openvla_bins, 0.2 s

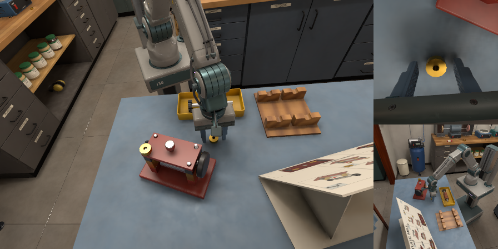R 85 40 636, 12 63 77, -99 15 3, 50. Camera 548, -12 -62 -77

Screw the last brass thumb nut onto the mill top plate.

128 128 128 128 128 128 117
